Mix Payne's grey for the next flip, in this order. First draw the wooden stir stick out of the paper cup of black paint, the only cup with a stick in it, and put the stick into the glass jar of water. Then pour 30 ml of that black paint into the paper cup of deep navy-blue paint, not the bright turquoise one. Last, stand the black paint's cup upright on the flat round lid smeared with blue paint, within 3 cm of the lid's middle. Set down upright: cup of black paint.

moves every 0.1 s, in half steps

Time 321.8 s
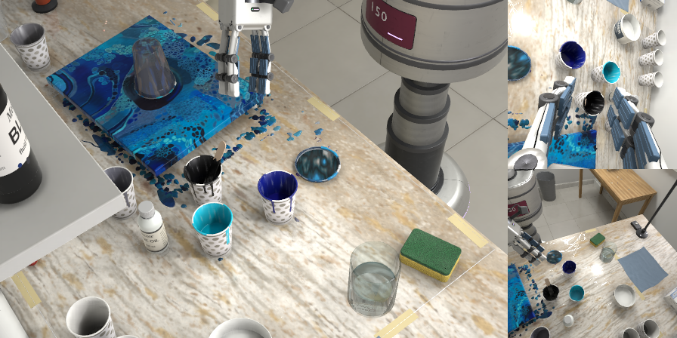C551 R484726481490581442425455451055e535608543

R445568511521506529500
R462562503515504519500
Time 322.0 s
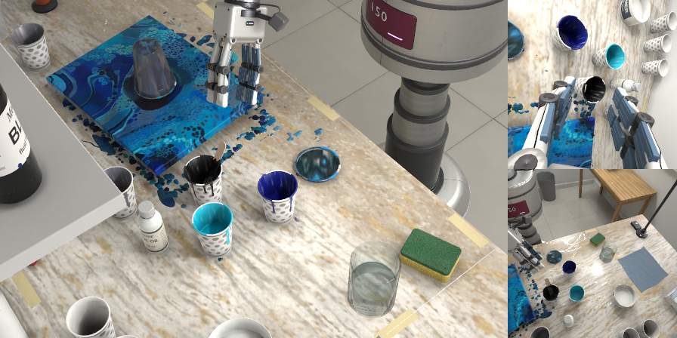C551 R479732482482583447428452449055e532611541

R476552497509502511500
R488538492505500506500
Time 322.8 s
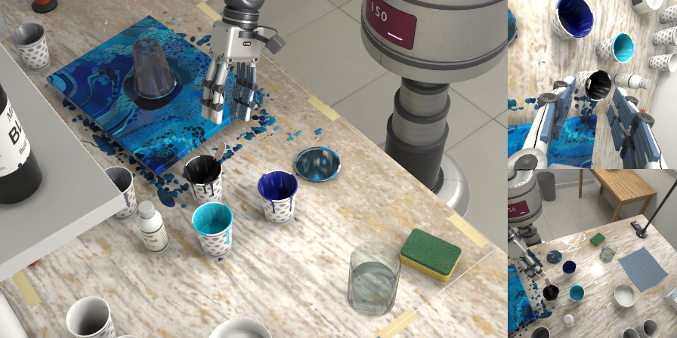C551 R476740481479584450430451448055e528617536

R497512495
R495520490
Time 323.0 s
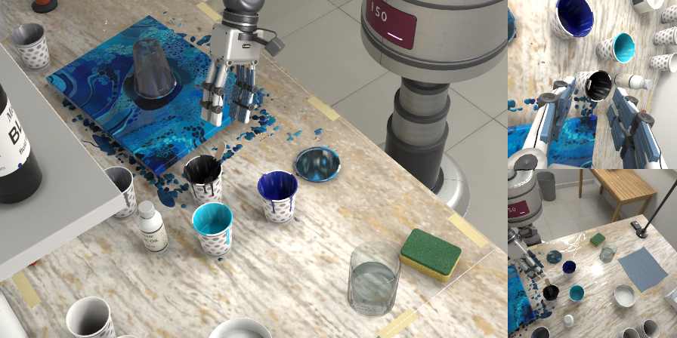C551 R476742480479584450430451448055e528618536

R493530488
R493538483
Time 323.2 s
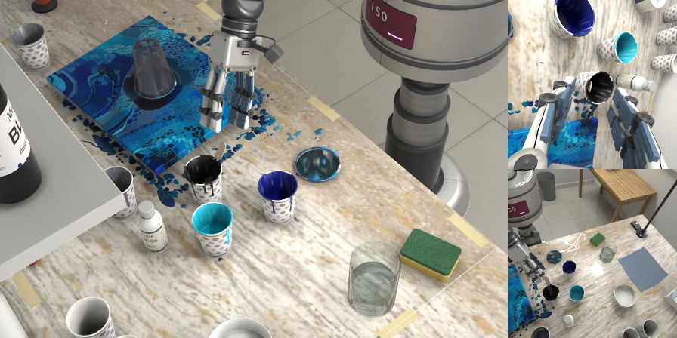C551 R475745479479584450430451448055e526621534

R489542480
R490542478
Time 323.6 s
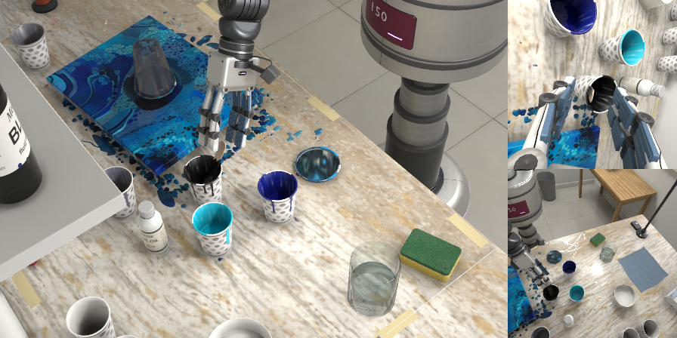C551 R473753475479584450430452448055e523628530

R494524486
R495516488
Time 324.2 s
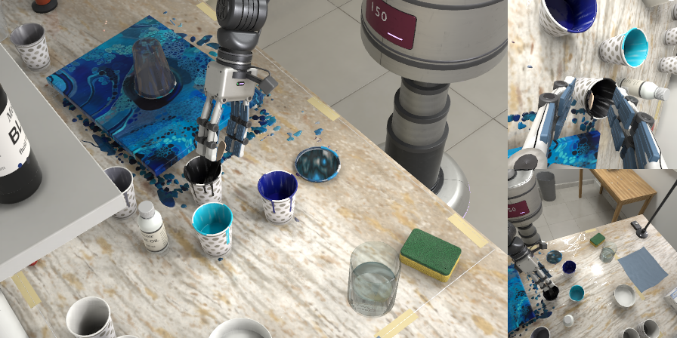C551 R472756473479584450430451448055e521632528

hold
R500500500500500500460
R500500500500500500460
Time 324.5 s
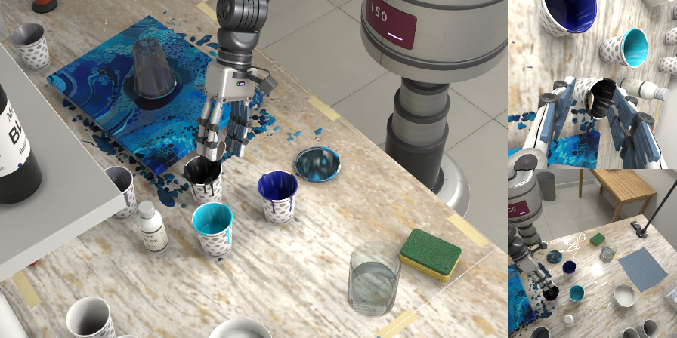C551 R472756473479584450430451448054e521632528

R500500500500500500460
R500500500500500500460
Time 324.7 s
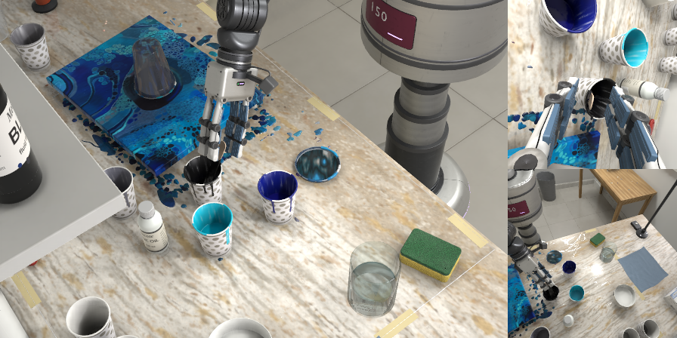C551 R472756473479584450430451448042e521632528

R500500500500500500460
R500500500500500500466
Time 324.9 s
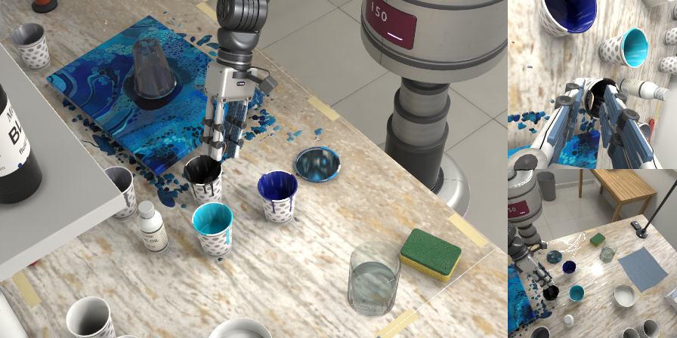C551 R472756473479584450430451448025e521632528

hold
hold
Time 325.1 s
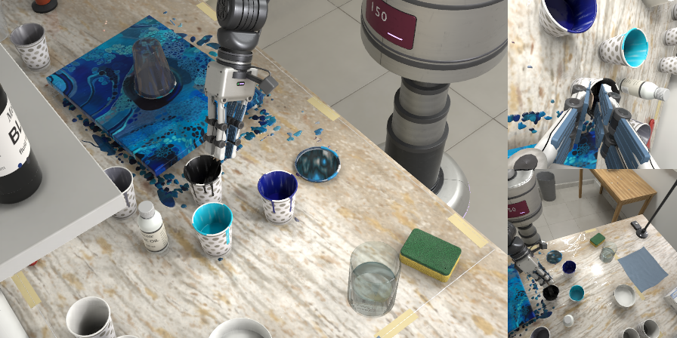C551 R472756473479584450430451448013e521632528

hold
hold
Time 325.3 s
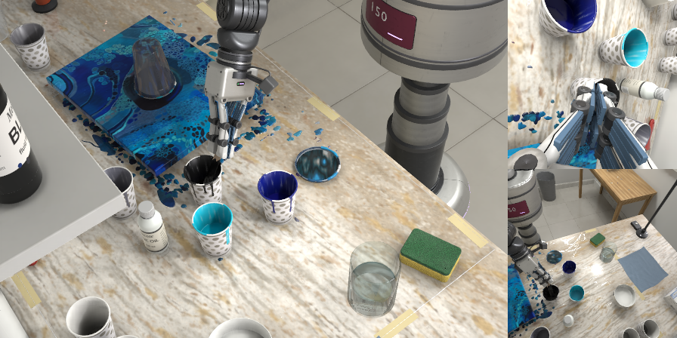C551 R472756473479584450430451448002e521632528

hold
hold
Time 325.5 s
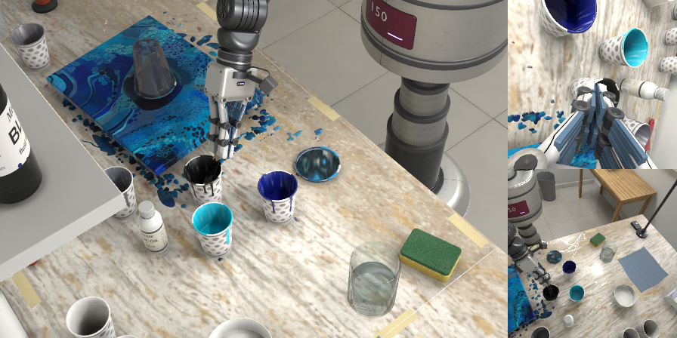C551 R472756473479584450430451448001e521632528

hold
hold
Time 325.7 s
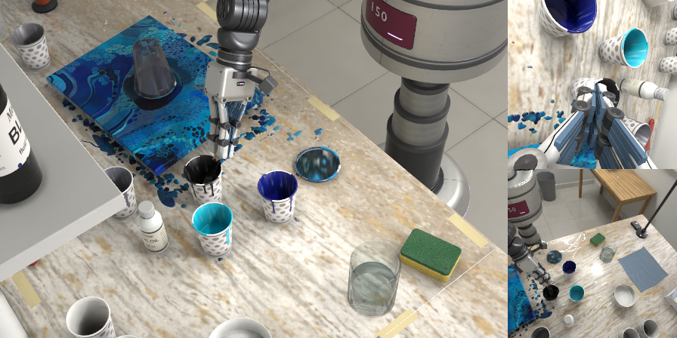C551 R472756473479584450430451448001e521632528

hold
hold
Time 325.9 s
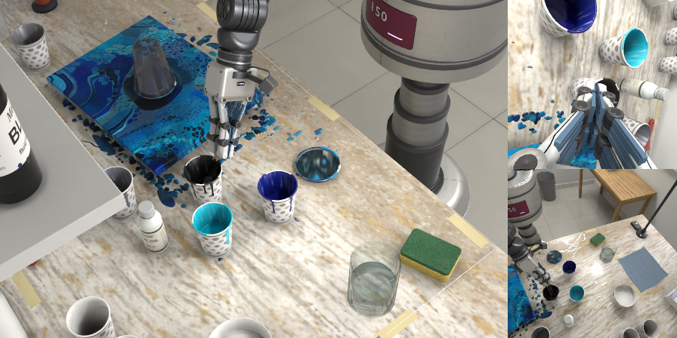C551 R472756473479584450430451448001e521632528

R502494501
R501486502
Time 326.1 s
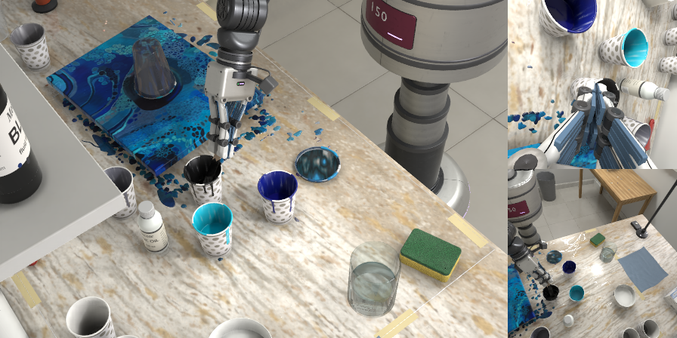C551 R472756473479584450430451448001e521632528

R503472503
R505458506
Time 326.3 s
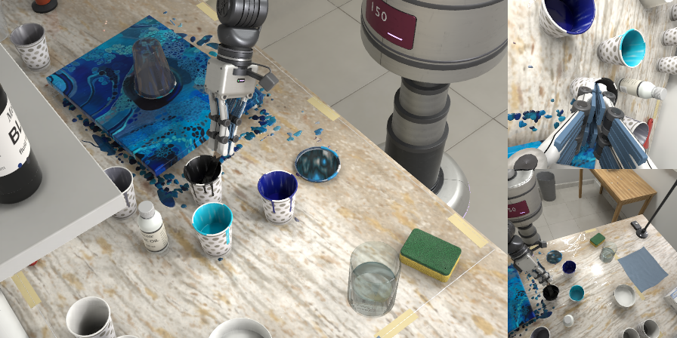C551 R473754473479584450430451448001e522630529

R508436507
R513420506
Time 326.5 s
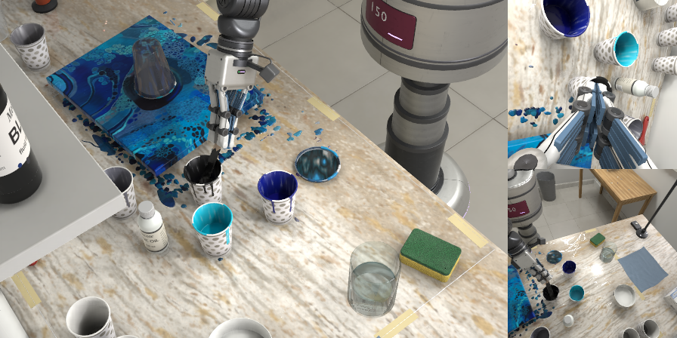C551 R473748474479584450430451448001e525625531

R518410503500498500500
R524408497501494498500
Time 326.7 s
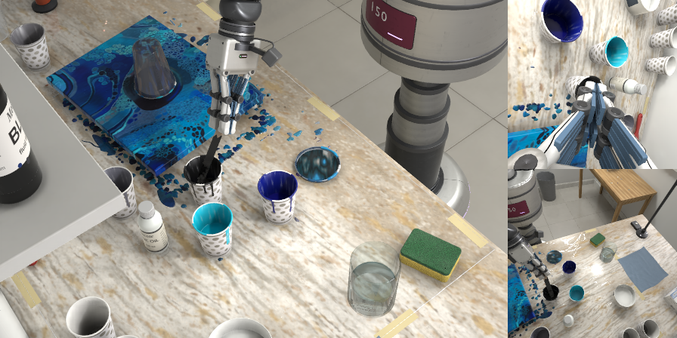C551 R475739474479584450430451448001e529619533

R537416482503488497500
R552434465504482495500
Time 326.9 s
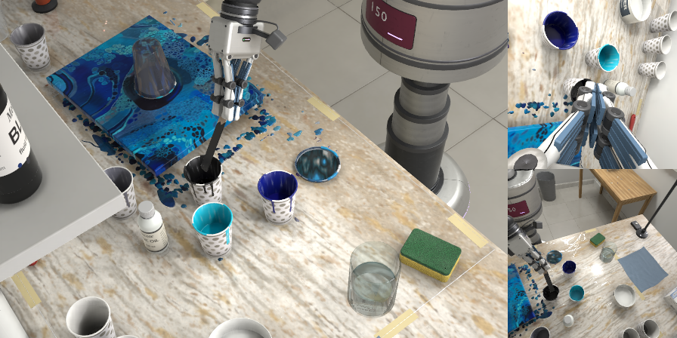C551 R478730473481584450432452445001e534613535

R570454446506476495500
R583470433506470493500
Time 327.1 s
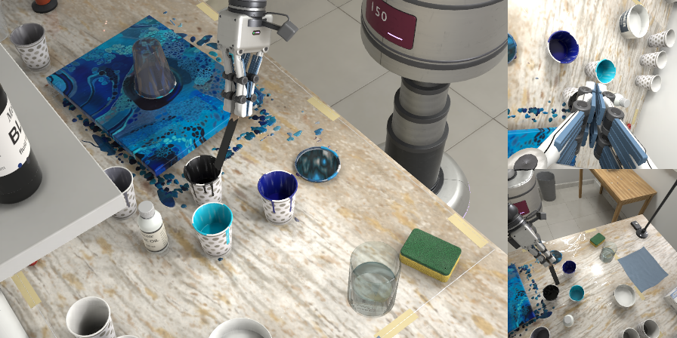C551 R485725468486585450435454439001e538610535

R594482422508464494500
R600488417510460495500
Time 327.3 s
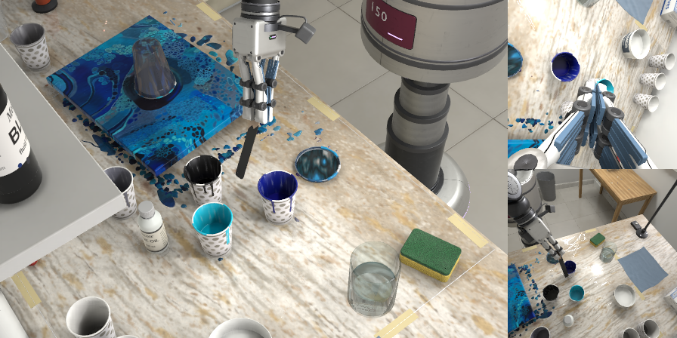C551 R494723461494587451442457431001e542609531

R602492416511460497500
R604492416513460500500
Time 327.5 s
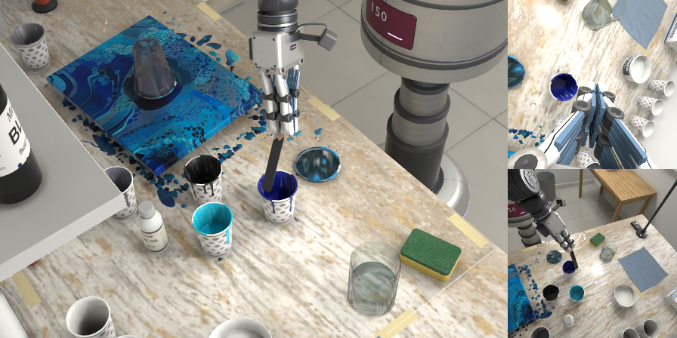C551 R505722452502589455452461421001e545610527

R602492418513462504500
R602492416514462508500
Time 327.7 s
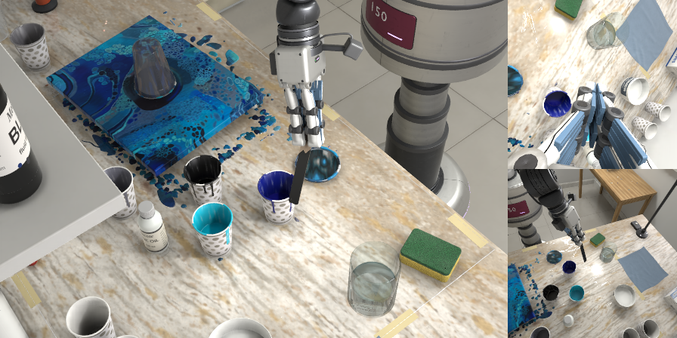C551 R515721444506591460464465414001e549612522

R602492418514464510500
R599492419513466512500
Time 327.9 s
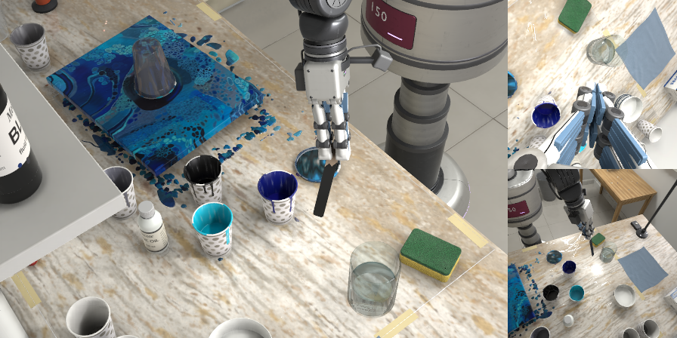C551 R525720435508594466476468408001e554613516

R594494424511470512500
R586496430509476511500
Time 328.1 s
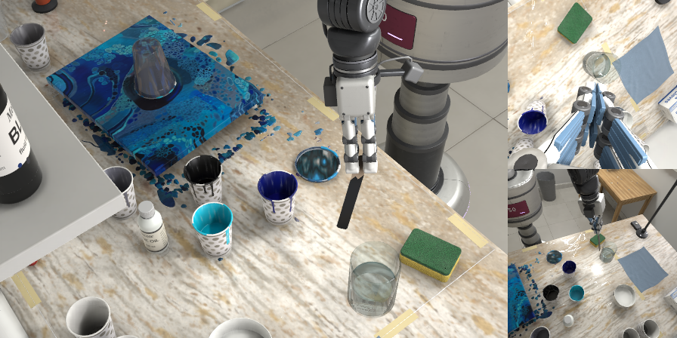C551 R535719428507595471488472405001e559616511

R572498442507484511500
R557500456504490507500
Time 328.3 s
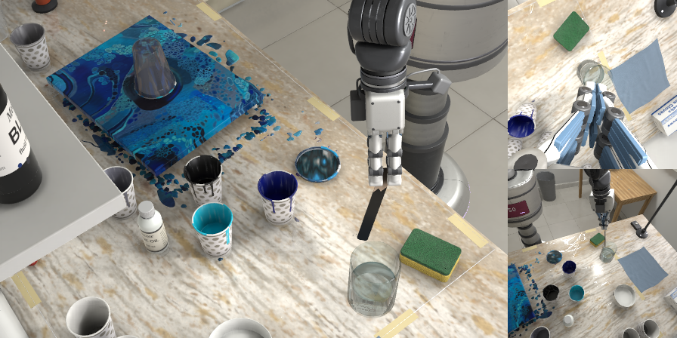C551 R542719421505596474495474404001e563619507

R536502471
R522502483
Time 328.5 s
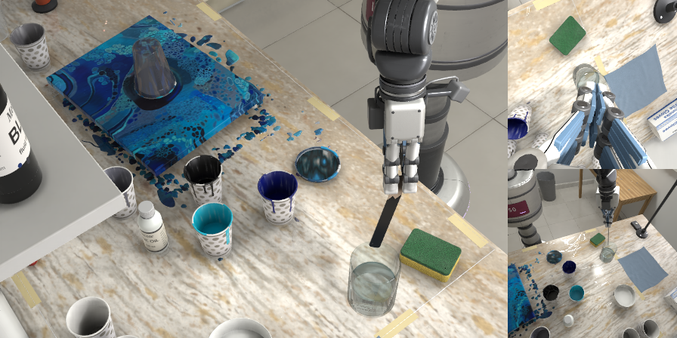C551 R547719418504597475497475403001e565620505

R509500492
R502500499500498500500
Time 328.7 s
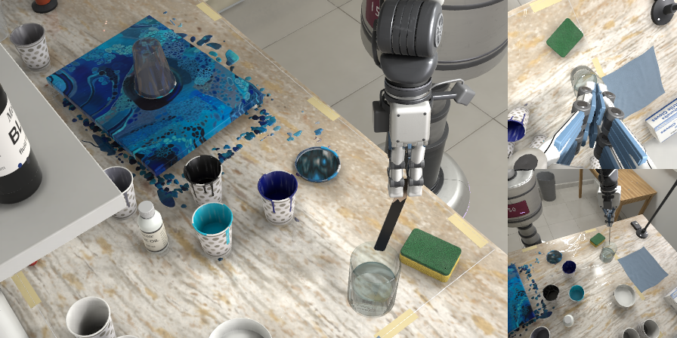C551 R548720417504597475497475403001e566621504

R500500500
hold
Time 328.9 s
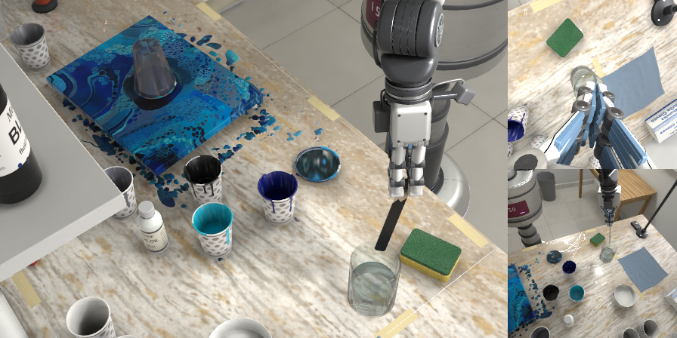C551 R548719417504597475498475403001e566621504

hold
R498508499
